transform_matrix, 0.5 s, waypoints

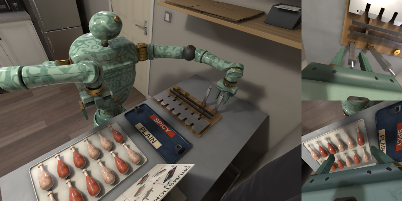R 406 -170 237, 0 0 -100, 0 100 0, 110. L 596 520 133, 1 -2 -100, -99 -11 -1, 45. Base. Camera 905 -268 754, -58 44 -68, 56 82 6
right matrix: -1.000 0.000 -0.004 0.406 0.000 1.000 -0.002 -0.170 0.004 -0.002 -1.000 0.237; gripper: 0.110
left matrix: 0.109 -0.994 0.010 0.596 -0.994 -0.109 -0.016 0.520 0.017 -0.008 -1.000 0.133; gripper: 0.045
base: 0.000 0.000 0.000

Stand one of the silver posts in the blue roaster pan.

right matrix: -1.000 0.000 0.000 0.406 0.000 1.000 0.001 -0.169 0.000 0.001 -1.000 0.236
left matrix: 0.109 -0.994 0.011 0.596 -0.994 -0.109 -0.004 0.520 0.005 -0.010 -1.000 0.132
